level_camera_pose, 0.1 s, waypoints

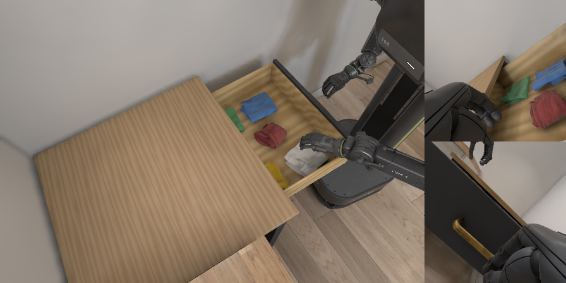R 424 1072 802, -41 89 -21, -78 -47 -42, 0, tips 12 34 105, 18 41 105, 3 41 105, -11 42 102, -23 44 92. L 271 950 493, -29 94 19, 79 35 -50, 30, tips 13 -18 105, 17 -61 105, 3 -61 105, -11 -61 102, -23 -63 92. Base. Camera 1802, -8 87 48, 100 9 0
R606768451459589479422453458000t500500500i500500500m500500500r500500500l500500500 L568737373471594519579535450030t500500500i500500500m500500500r500500500l500500500 B500500500

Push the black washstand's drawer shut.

R606777449468593483419464454000t501504498i500501500m500499500l500501500 L567738373471594519579535450030t500499500m500499500r500501500
